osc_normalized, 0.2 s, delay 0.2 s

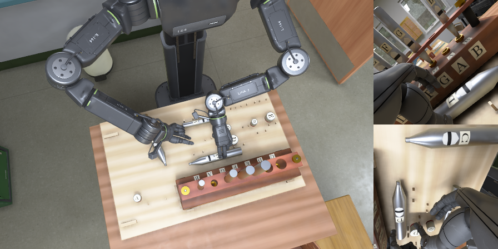R 482 -141 146, 42 83 -37, -55 -10 -83, 35, tips 13 15 105, 20 63 106, 6 63 105, -8 34 55, -18 33 50. L 527 -32 75, 32 0 -95, -95 2 -32, 47, tips 12 -10 105, 20 -69 106, 6 -70 105, -8 -33 55, -18 -32 50. Base. Camera 753 -219 1133, -32 8 -94, 27 96 -1

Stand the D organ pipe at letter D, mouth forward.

[-0.057, -0.109, -0.039, -0.160, -0.041, 0.155, 0.12, 0.000, 0.000, 0.000, 0.000, 0.000, 0.000, 0.000, 0.000, 0.000, 0.000, 0.000, 0.000, 0.000, 0.000, 0.000, 0.000, -0.002, 0.000, 0.000, 0.000, 0.000, -0.18, 0.000, 0.000, 0.000, 0.000, 0.000, 0.000, 0.000, 0.000, 0.000, 0.000, 0.000, 0.000, 0.000, 0.000, 0.000, 0.000, 0.000, 0.000]
